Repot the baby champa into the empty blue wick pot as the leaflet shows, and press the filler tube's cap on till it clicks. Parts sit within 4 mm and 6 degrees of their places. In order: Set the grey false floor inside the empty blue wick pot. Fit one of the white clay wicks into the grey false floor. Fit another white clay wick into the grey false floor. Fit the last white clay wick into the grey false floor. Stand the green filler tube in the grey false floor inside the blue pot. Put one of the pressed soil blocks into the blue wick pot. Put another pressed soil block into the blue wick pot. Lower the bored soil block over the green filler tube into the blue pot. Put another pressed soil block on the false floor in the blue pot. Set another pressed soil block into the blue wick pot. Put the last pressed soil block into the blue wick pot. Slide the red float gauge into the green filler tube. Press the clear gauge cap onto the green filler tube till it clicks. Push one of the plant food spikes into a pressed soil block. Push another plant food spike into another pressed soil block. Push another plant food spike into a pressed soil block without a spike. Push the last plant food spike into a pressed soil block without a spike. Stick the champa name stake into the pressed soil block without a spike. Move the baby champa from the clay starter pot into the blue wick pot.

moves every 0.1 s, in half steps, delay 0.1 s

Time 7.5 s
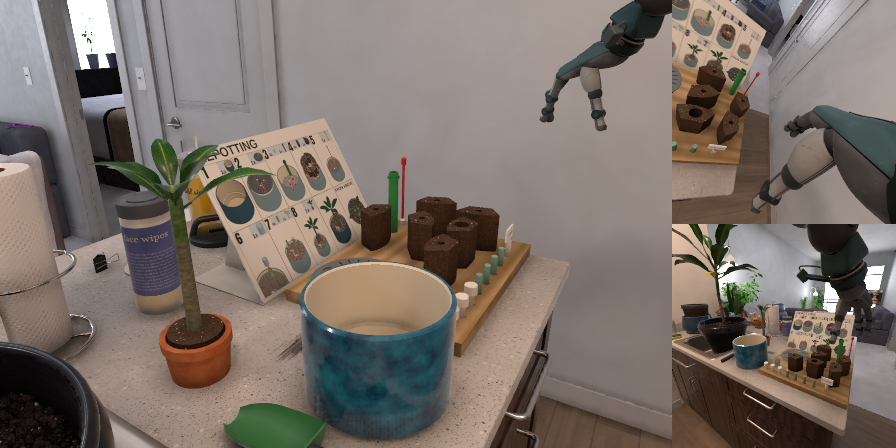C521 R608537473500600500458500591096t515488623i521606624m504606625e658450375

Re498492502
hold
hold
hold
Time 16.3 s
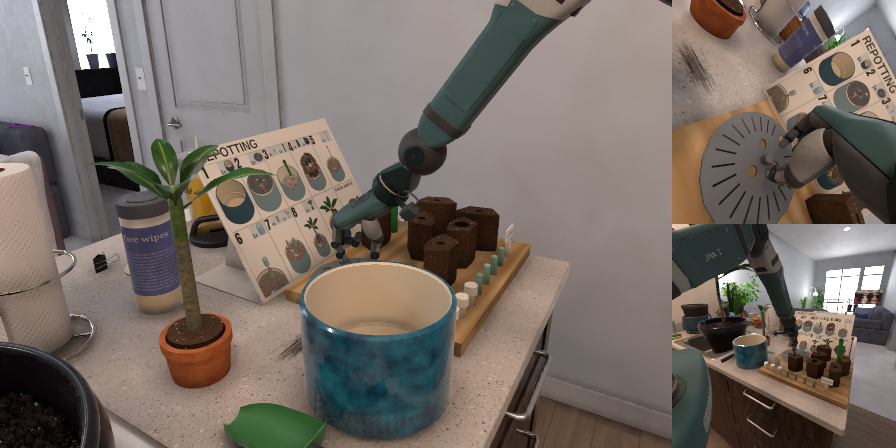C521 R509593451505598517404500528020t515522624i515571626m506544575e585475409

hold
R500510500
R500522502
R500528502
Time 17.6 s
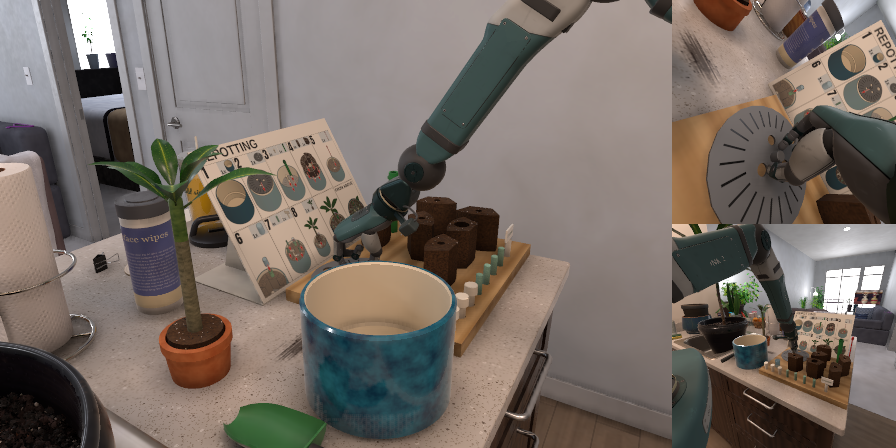C521 R508600451505598517404500528013t515527624i515566626m506544575e583479411

Rt500504500i500494500
Rt500504500i501493500
Rt500504500i501493500
Rt500499500i501497499
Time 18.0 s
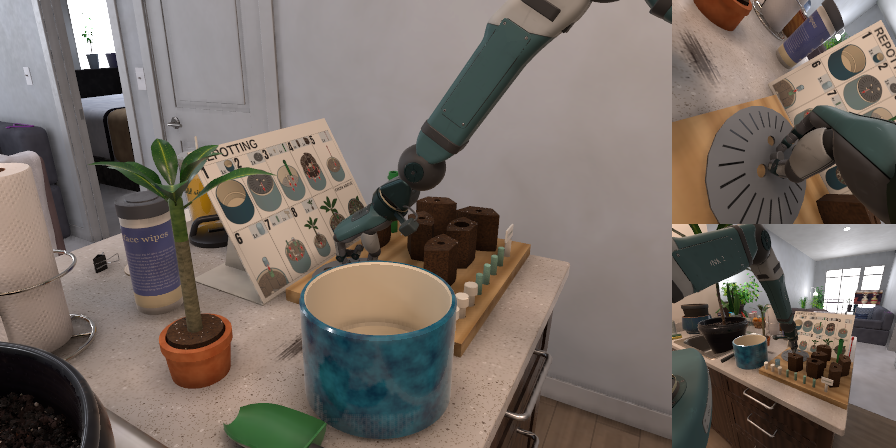C521 R508600451505598517404500528006t515531624i516560626m506544575e583479411

Rt500504499i501495498m500500499
Rt501509497i501492496m500500497
Rt501511497i501491497
Rm500500497
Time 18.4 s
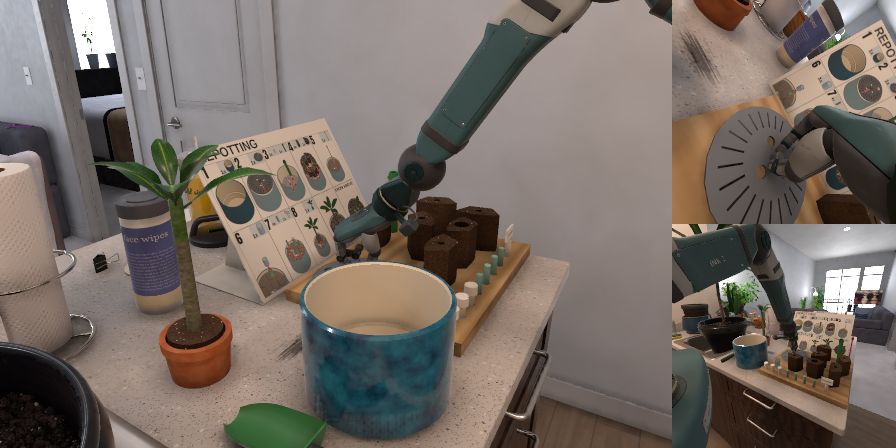C521 R508600451505598517404500528005t515532624i516558625m506544573e583479411

Rm500500497
Rm500500497
Rm500500497
R500496500
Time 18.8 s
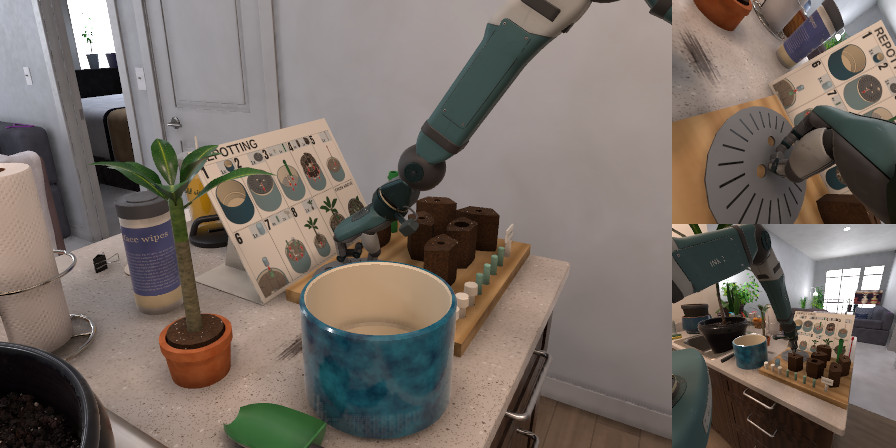C521 R508600451505598517404500528004t516532624i516558625m506544570e583479411

R500480500m500500497
R500456498
R499428490500498500500m500500497
R498408480500496500500
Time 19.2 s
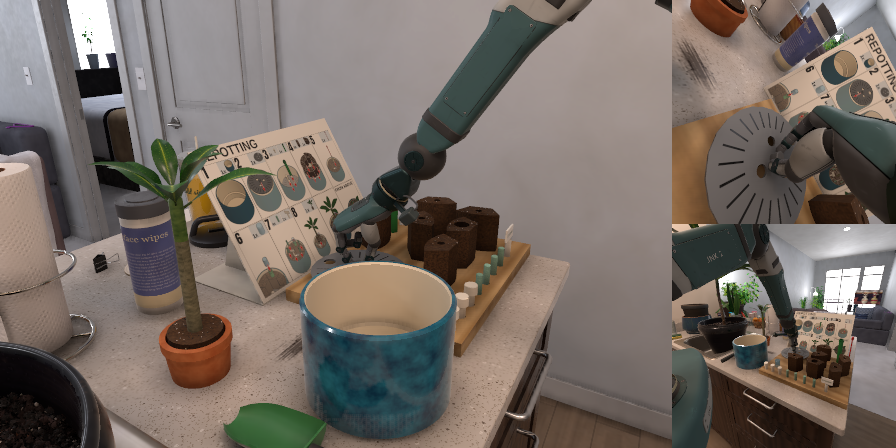C521 R508593451505598517404500528004t516532624i516558626m507544566e585476410

R497404462500494500500m500501497
R493410444500490500500
R491426426500488498500
R492440412500486498500
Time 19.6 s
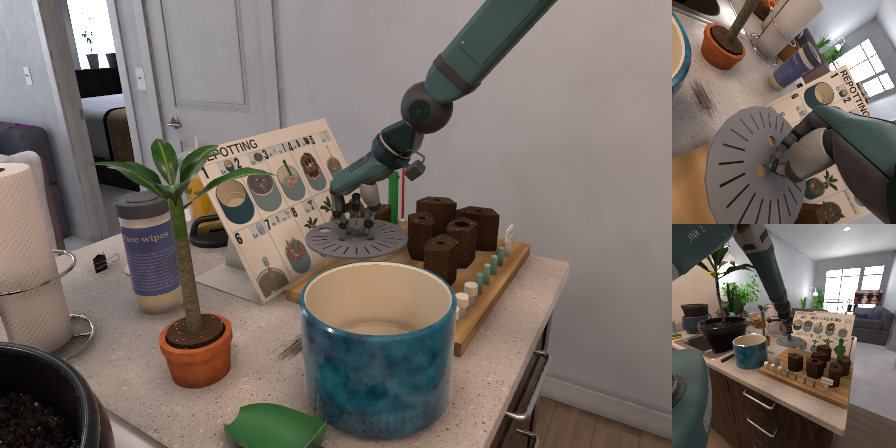C521 R507573441503598518402500522005t516532624i516558626m507545563e592463402

R493456402500484500500
R497470396500482500500
R502482391500480500500
R506486389500480500500
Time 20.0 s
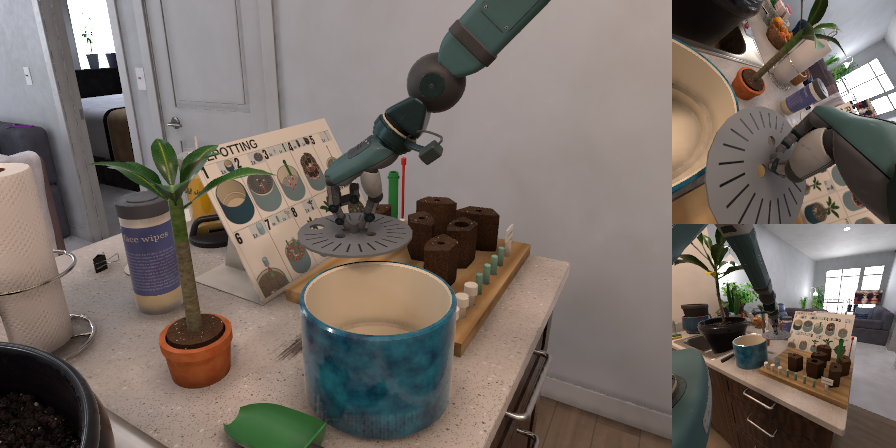C521 R506565420501598518400500509005t516532624i516558626m507545563e597455392

R510490389498480498500
R516492388498480498500
R520500392500480500500
R521508402500482500500
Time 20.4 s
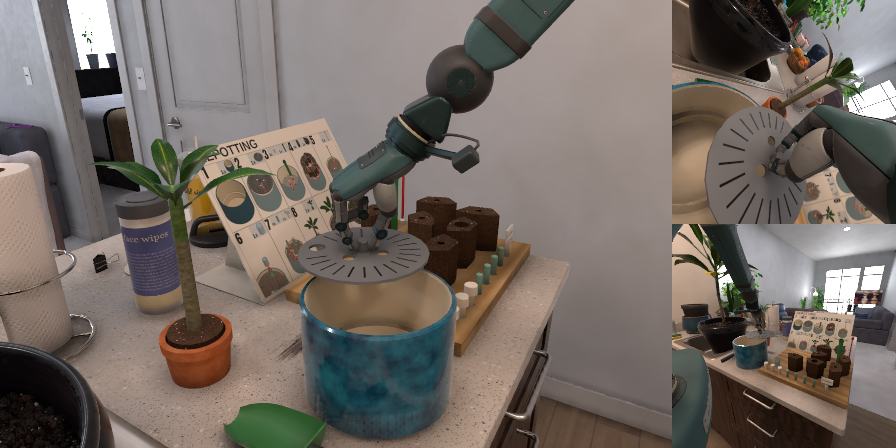C521 R508563397499598518400500494005t516532624i516558626m507545563e600450383

R516520430498488500500
R508528459498494500500
R504520482
R501508492
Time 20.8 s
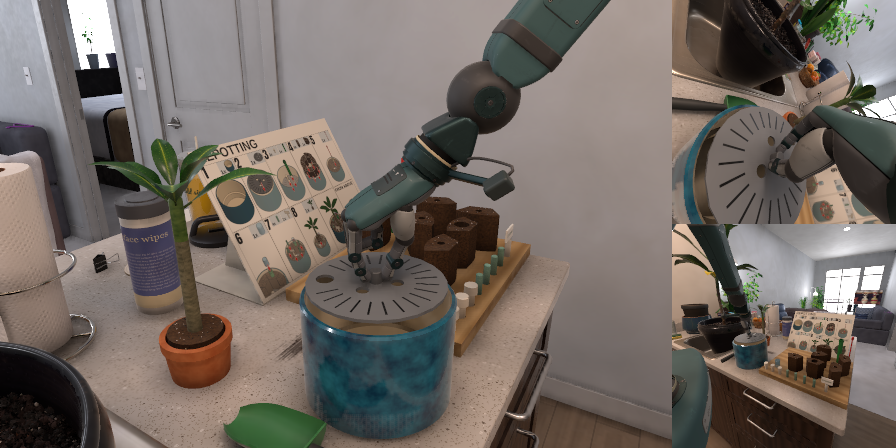C521 R511567384497598517401500486005t516532624i516558626m507545563e601450378

hold
hold
R502508502
R502518502
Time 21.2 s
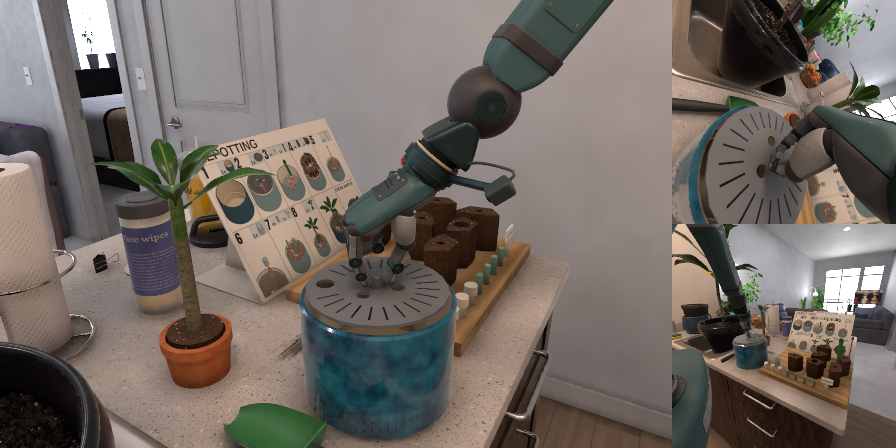C521 R511568383497598517401500486005t516532624i516558626m507545563e600450378

R502524500
R500528500
R500542500
R500554502
